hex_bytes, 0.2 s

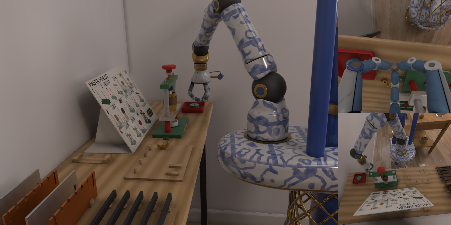R 130 395 1477, -1 100 1, -58 0 -81, 17, tips 0 -19 133, 15 8 133, -12 7 133. Base. Camera 1273, -1 29 96, 100 5 0

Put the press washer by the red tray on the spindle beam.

7F680D5948097EA70EFB1800800800800800800800800800800800800
